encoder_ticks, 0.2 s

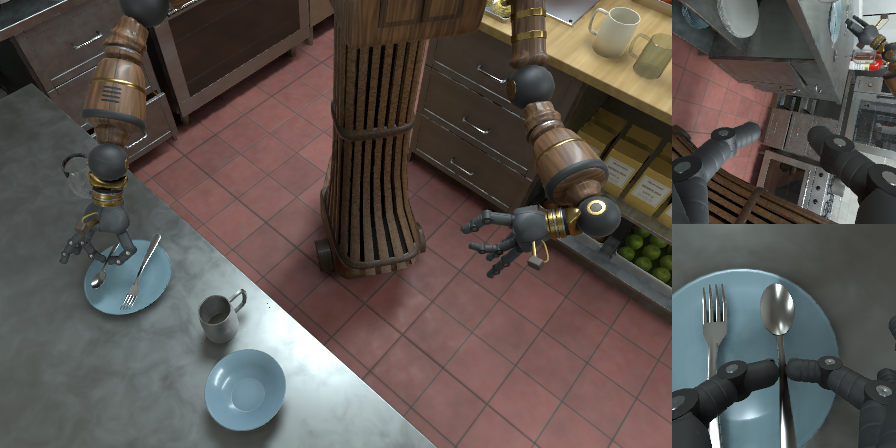R joints -25 72 73 65 -29 105, 436 -769 57, 47 -29 -83, -40 -91 9, 4, tips 0 -13 129, 23 83 143, 0 9 131, -23 82 143. L joints 40 -4 52 -121 106 -103, 599 3 153, -29 -84 -47, -26 -40 88, 36, tips 0 28 145, 23 -103 129, 0 -26 146, -23 -102 129. Torso joints 921. Camera 1100 -409 1041, -55 13 -82, 22 98 1
1769,2866,2879,2786,1717,3246,4,0,-13,129,23,83,143,0,9,131,-23,82,143,2502,2006,2644,670,3253,879,36,0,28,145,23,-103,129,0,-26,146,-23,-102,129,921

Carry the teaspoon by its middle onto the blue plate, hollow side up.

1817,2817,2860,2730,1690,3233,0,0,-10,127,23,83,142,0,4,128,-23,82,143,2507,2007,2635,670,3250,876,36,0,28,145,23,-103,129,0,-26,146,-23,-102,130,921
